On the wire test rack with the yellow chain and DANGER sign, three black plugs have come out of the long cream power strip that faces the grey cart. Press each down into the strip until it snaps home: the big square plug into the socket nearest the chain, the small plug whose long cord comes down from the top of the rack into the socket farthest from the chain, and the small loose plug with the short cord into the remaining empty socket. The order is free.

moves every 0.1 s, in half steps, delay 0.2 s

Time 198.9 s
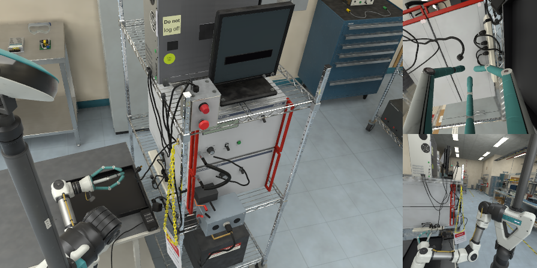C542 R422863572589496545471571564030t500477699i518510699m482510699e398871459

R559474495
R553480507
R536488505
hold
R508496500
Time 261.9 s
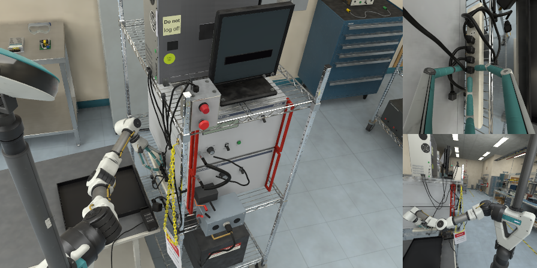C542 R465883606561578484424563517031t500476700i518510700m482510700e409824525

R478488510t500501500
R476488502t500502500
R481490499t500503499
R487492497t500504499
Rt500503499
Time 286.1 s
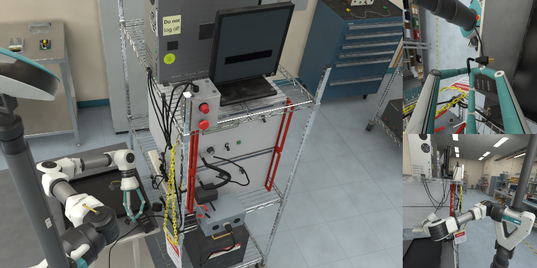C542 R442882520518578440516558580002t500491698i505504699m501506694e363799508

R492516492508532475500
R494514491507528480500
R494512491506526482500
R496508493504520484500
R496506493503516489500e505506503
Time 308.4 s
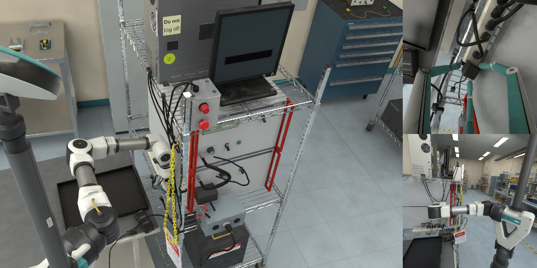C542 R482878563514599508594484529052t500468700i528516700m472516700e390786528

R418456456500462484500t500510498i488493497m512493497e398486436
R430474461498456486500t500503500i497498500m503498500
R448488466494454487500t500507499i492495499m508495499
R462496473493454487500t500495501i506503502m494503502
R469500475493454487500t500496501i505503501
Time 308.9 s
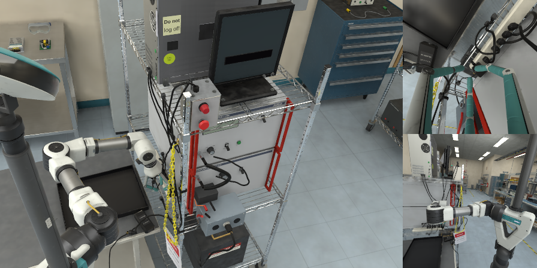C542 R469868556522597513583475549032t500477698i519511698m482511698e371781518

R471500477493454489500
R471500477493452489500t500500501i501501501m499501501
R473500476493452489500
R473500476493454489500t500501500i499499500m501499500
R473500476495454489500
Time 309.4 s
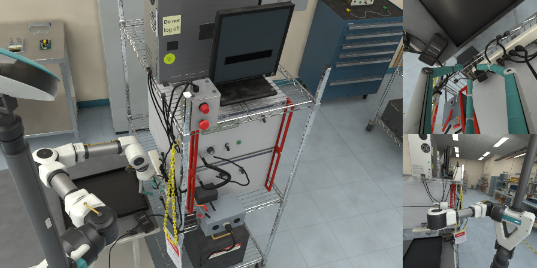C542 R462868552525596516562472573040t500474700i523513700m477513700e362783510

R472500479495454489500t500501500m501499500e471508468
R473500478494454487500t500501500i499499500
R473500478493454487500t500502500i498499500m502499500
R473500476493452487500t500505498i494497498m506497498
R473500476493452489500t500502500i499499500m501499500
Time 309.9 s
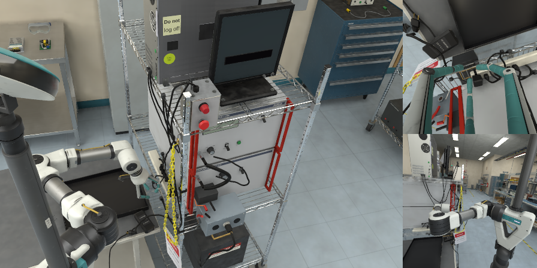C542 R457869549526594520534471590037t500475700i522512699m479512700e356785503

R473500476493454489500i500500501
R473500478495454489500t500498501i502501501m499501501
R476500479495456489500t500500501i500500501
R476500479496458491500t500501500i499500500e483512474
R481500482496464491500t500501500e488512478
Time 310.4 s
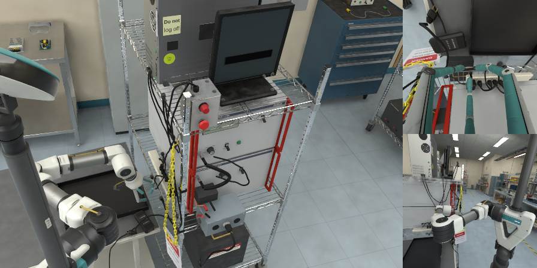C542 R452869545527593524502474597032t500477700i520511699m481511700e350788496

R483500484496470493500e489508482
R486500487497476495500
R489498489497480495500
hold
R497498495
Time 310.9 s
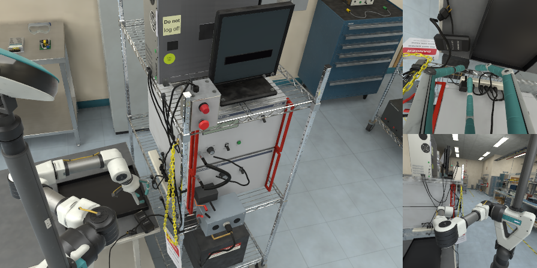C542 R448870543526593527479478595031t500478700i519511700m481511700e347790491

hold
hold
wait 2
Re503498503
Re505496503
Re506492500
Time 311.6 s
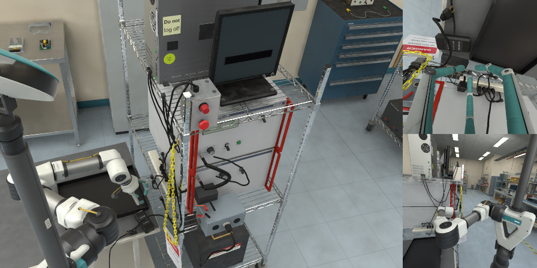C542 R448870542526593528475479595031t500478700i519511700m481511700e346790489

R501500496e506490500
Re508488500
Re508486500
R499498498e510486497
Re510482497
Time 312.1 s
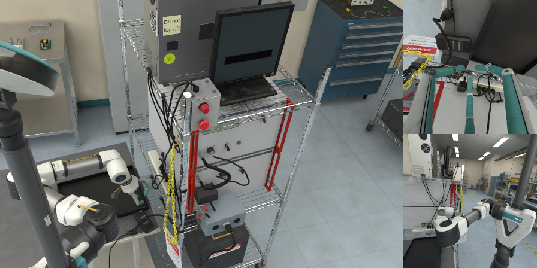C542 R448870542526593528475479595031t500478700i519511700m481511700e347788489

Re510480497
Re510480499
Re510482499
R501498498e510482499
Re510480499
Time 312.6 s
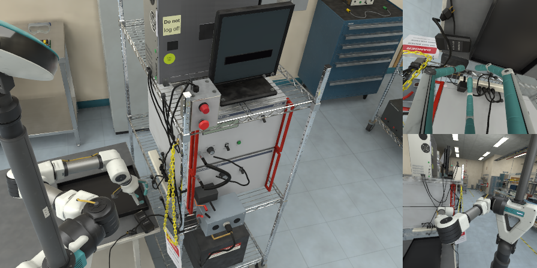C542 R447870542526593528475479595031t500478700i519511700m481511700e348784488

Re513480501
Re512480499
Re512478499
Re512476499
R501496496e513476501
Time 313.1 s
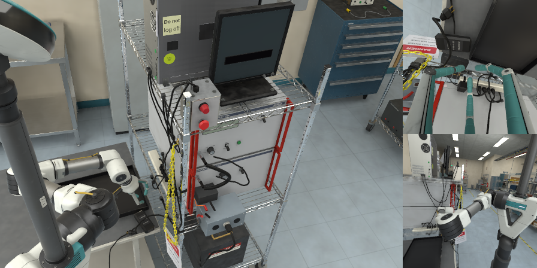C542 R448870542526593528475479595031t500478700i519511700m481511700e349780487

Re511480501
Re511484501
hold
R499496498e507492502
Re507496502
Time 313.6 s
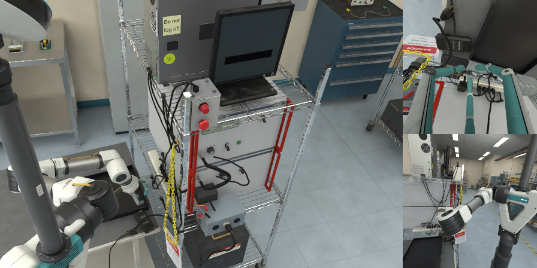C542 R448870542526593528475479595031t500478700i519511700m481511700e351776486

hold
hold
hold
hold
R499500488494490502500
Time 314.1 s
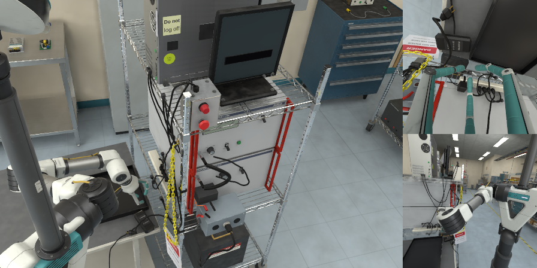C542 R448870542526593528475479595031t500478700i519511700m481511700e351775486

R499506480486480504500t500502500i499499500m501499500
R500510469479470508500t500501500
R501514465475464509500t500501500
R500516461473462509500m501500500
R497518459471460508500
R497518459471460508500e529526523
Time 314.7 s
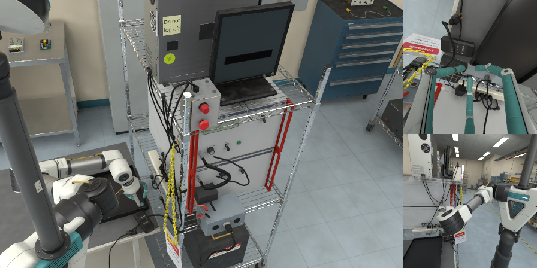C542 R447872538520595522464486592029t500480700i518510700m482510700e353777487

R497518459471460508500t500502500i499499500m501499500e528526521
R497520459472460510500t500501500e528526521
R497520459472460510500i499500500e527528518
R497520459471460508500
R496520462471460508500i499500500
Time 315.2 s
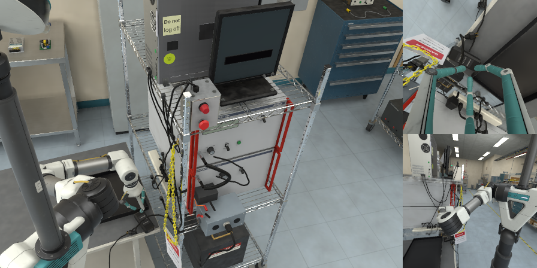C542 R446876530510599507441500581026t500481700i517510699m483510700e358783490

R497518464471462508500
R497518466473464507500
R498516468477470508500
R499514471481474507500
R498510476485478504500
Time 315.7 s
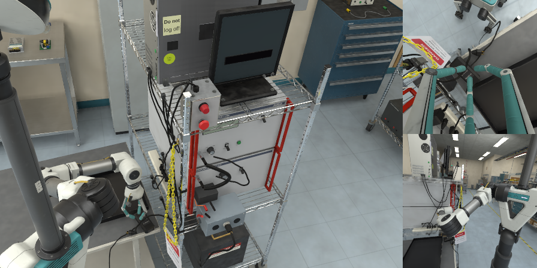C542 R445880522505599490422510562025t500481700i516510699m483510699e362788491

R497506482488482503500
R498504486492488502500
hold
hold
hold
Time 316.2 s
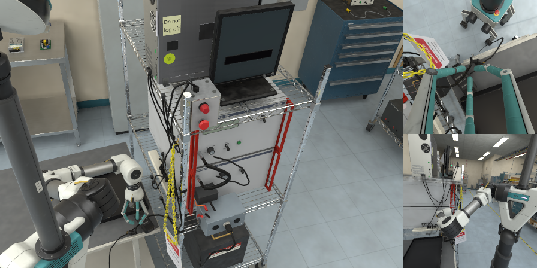C542 R444882517504598481413513548025t500481700i516510699m483510699e363792490

hold
R501514496
R502530491
R503538489
R503536489t500503500i498499500m502499500
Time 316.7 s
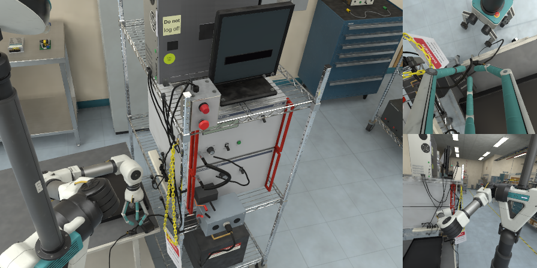C542 R444884517504598480413513547025t500481700i516510699m483510699e364792490

R502524491t500507498i492495498m508495498
R500514494t500502500i499499500m502499500
R501506496
hold
hold
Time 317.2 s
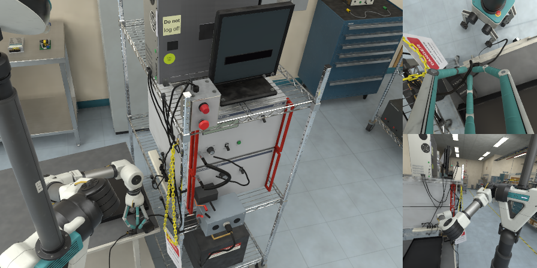C542 R445890515504598480413513547017t500485699i513507699m488507699e365795489

Rt500503500i498499500m502499500
Rt500505500i496498500m504498500
Rt500506500i496498500m504498500
Rt500505500i496498500m504498500
Rt500506500i496497500m504498500
Rt500506500i495497500m504497500
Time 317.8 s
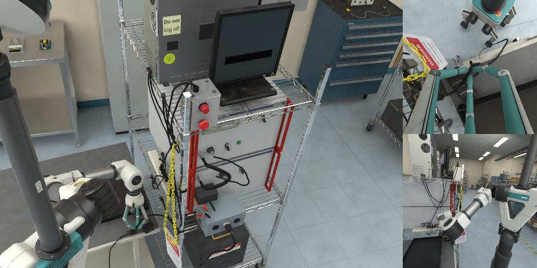C542 R445890515504598480413513547012t500489700i511507699m489506699e365796489

Rt500507499i494496499m505497499
Rt500503499i493495499m506496499
Rt500505498i496497498m503497498
Rt500520492i478487489m521487490
Rt500534484i461477477m539477478
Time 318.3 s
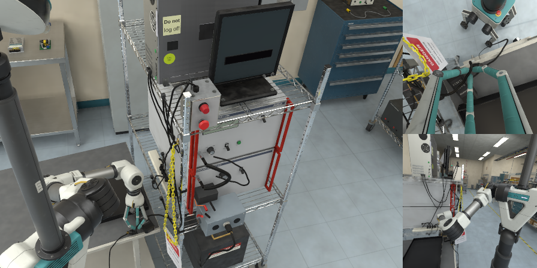C542 R445890515504598480413513547009t500491701i511507701m490506701e365796489

Rt500543476i450470465m550471466
Ri451470466
Rt500539479m541472470
Rt500538479
hold
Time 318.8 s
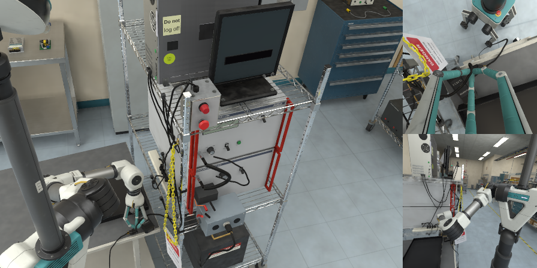C542 R445890515504598480413513547000t500497698i505507699m499506697e365796489

hold
R501484498501512498500
R502468499501524496500e497476519
R502454499502538493500e495464526
R501450502502544491500
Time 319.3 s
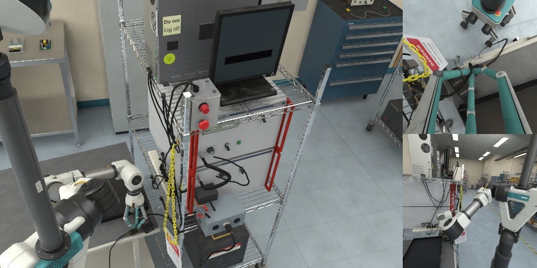C542 R445889515504598480414514549000t500497698i506507699m499505697e365795489

R500460500501548489500
R500472500501550489500
R500482500501550489500
R500488500504550491500
R500490500503550489500
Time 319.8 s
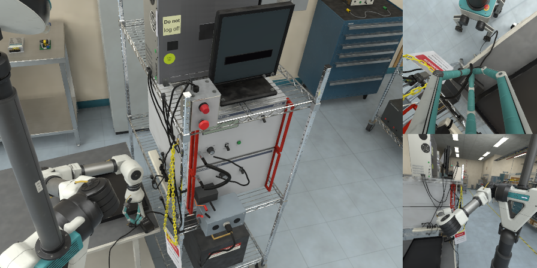C542 R445882516504598480433518572000t500497698i506507699m499506697e363789493

R500492500503552489500
R500492500503552489500
R500494500504552491500
R500494500504550491500
R502494499502550491500
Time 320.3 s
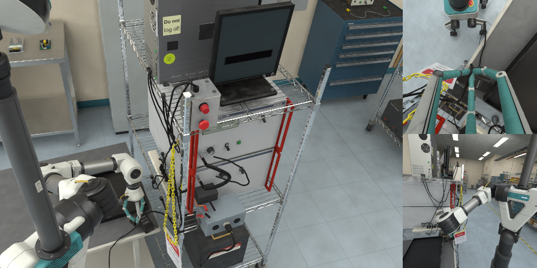C542 R445881517504598480463520591000t500497698i506507699m499506697e363786495

R500492500502548491500
R500492500502546491500e505482517
R500494500502540491500
R501494498502536491500
R501496498502528493500
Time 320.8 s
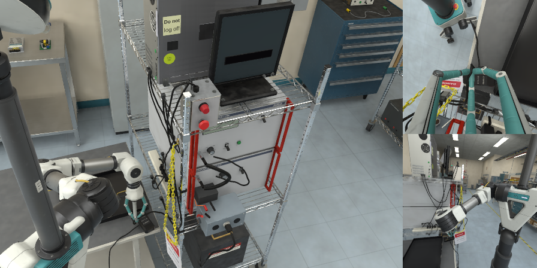C542 R444880517504598480495520598000t500497698i506507699m499506697e363783497

R501494498503522495500
R499496498501514498500
hold
hold
R501498498500502500500
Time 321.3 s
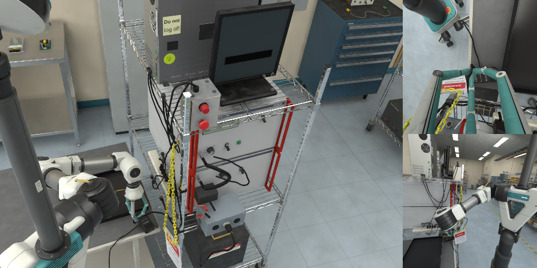C542 R444880518505598480511519597000t500497698i506507699m499506697e363780498

hold
hold
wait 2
R501496498501512498500
R501496498501524496500
R502496499502536493500
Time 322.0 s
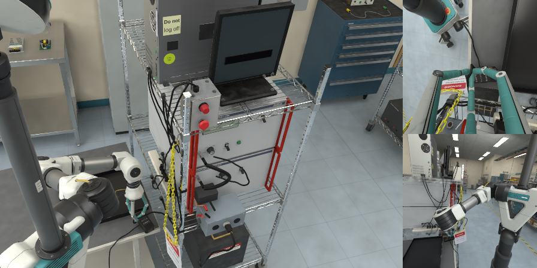C542 R444880518504598480512519597000t500497698i506507699m499506697e363780498

R502498499502542491500
R502498499504544491500
R500498500504546491500
R500498500504548491500
R502498499502548491500
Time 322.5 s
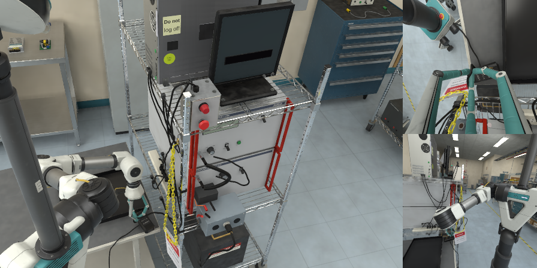C542 R445880518505598480533518593000t500497698i506507699m499506697e363779499

R502498499502548491500
R502498499502548491500
R502498499503548489500
R502498499503548489500
R502498499503548489500
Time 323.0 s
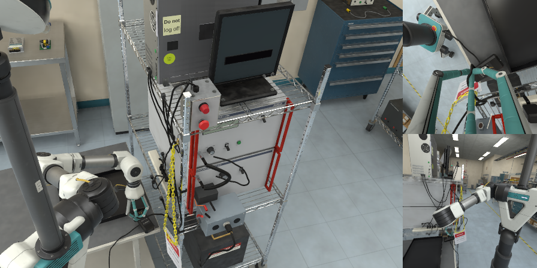C542 R445880519504598480561513578000t500497698i506507699m499506697e364777501

R502498499504548491500e508488514
R502498499502548491500
R502498499502548491500
R500498500502548491500
R500498500504548491500
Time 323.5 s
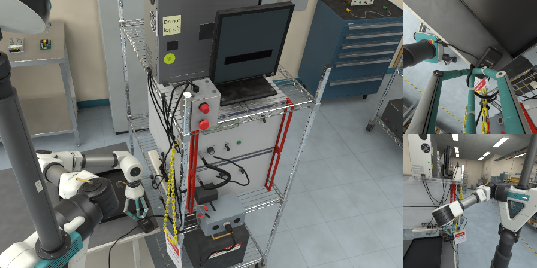C542 R445880519505598480583507555000t500497698i506507699m499506697e364775502

R502498499504546491500
R502498499502542491500
R501496498502536493500i454470467
R499496498502532493500
R499496498502526493500
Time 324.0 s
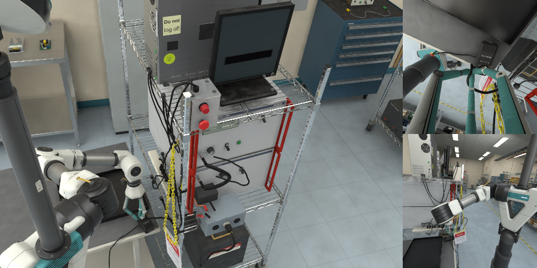C542 R445880520505598480596501527000t500497698i506507699m499506697e365774504

R499498498501522496500
hold
hold
hold
R499496496
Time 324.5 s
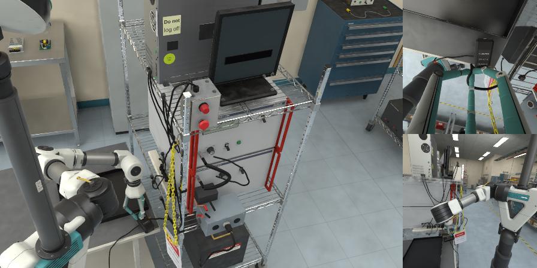C542 R445880520505598480599497510000t500497698i506507699m499506697e365773504

hold
hold
hold
R498496494501490502500
R496498493499478504500
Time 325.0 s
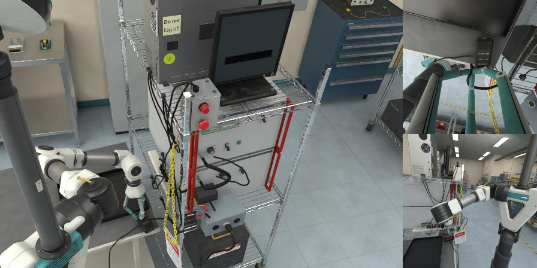C542 R445880520505598480600497509000t500497698i506507699m499506697e365773504

R496498491500464506500
R496498491498458509500
R496498491498454509500e499508496
R496498491498452509500e501508498
R496500491498452509500
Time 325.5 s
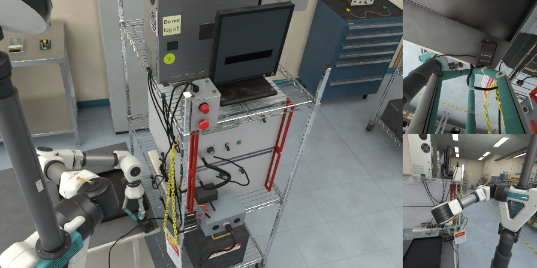C542 R444880519505598480597500524000t500497698i506507699m499506697e364774503

R496498491499452511500
R496498491499452511500
R496498491499452511500
R496500491496450509500
R494500491496450509500
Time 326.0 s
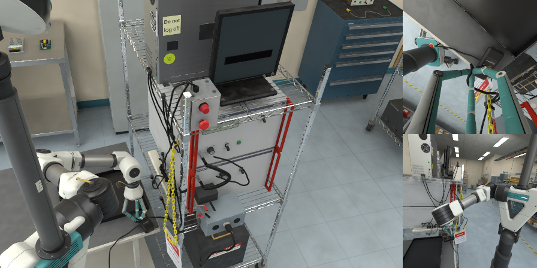C542 R443880518504598480584507554000t500497698i506507699m499506697e363775502

R494502491499450511500
R494504491499452511500
R496512491499452511500
R495520489497452511500e507522494
R493528489497454511500e509524496
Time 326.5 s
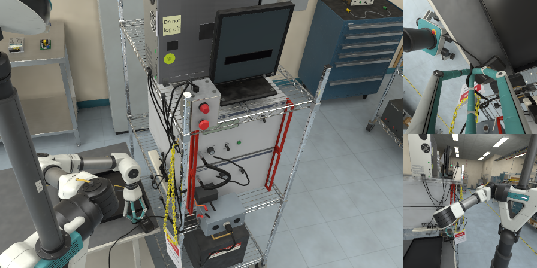C542 R442881517504598480561513578000t500497698i506507699m499506697e362777499

R493532489497458511500
R496530491496462509500
R496526491498466507500
R496522493498472507500
R496516493499478504500
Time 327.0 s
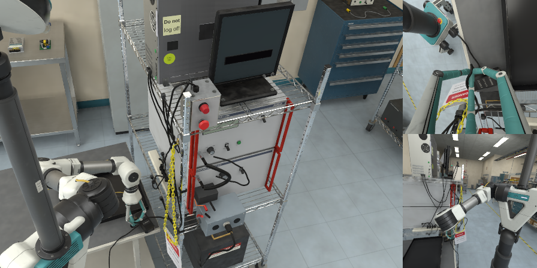C542 R441886516503598479534519592000t500497698i506507699m499506697e363782497

hold
hold
R499500496501498502500
hold
hold
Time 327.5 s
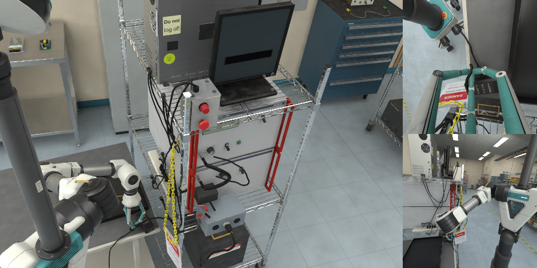C542 R441890515503598478520521596000t500497698i506507699m499506697e363785495

hold
hold
hold
hold
hold
